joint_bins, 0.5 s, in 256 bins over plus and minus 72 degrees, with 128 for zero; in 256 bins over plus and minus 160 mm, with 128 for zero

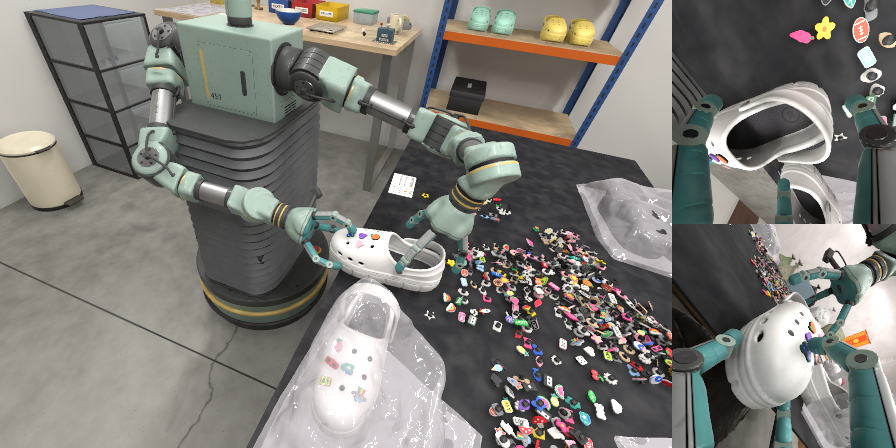R joints 54 -17 -99 77 -4 -7 125, 293 430 53, -4 99 -14, 86 11 50, 89, tips 0 -59 146, 34 19 147, -52 29 147. L joints -25 74 43 89 143 -139 -41, 286 603 88, 1 -26 -97, -6 96 -26, 142, tips 0 82 146, 71 -41 146, -71 -41 147. Torso joints 167. Camera 847 579 583, -73 -24 -64, -36 93 7

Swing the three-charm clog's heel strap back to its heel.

128 128 128 128 128 128 128 133 128 128 128 128 128 128 128 128 128 131 124 123 130 121 132 125 255 128 128 128 128 128 128 128 128 128 128
